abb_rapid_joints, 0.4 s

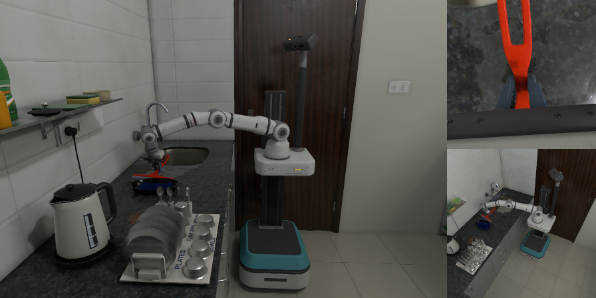R joints 67 70 36 -15 86 127, 283 -680 869, -32 7 -95, 20 98 0, 18. Torso joints 468. Base. Camera 1716 -201 1419, -96 -7 -29, -7 100 -2
MoveAbsJ [67.1,69.6,35.8,-15.4,85.8,127.3], vmax, fine, tool0;
g_MoveTo 17.6;
Set_torso [467.6];
Set_base [0.0,0.0,0.0];

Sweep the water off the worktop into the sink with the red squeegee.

MoveAbsJ [67.1,69.8,36.0,-16.5,86.1,127.4], vmax, fine, tool0;
g_MoveTo 8.5;
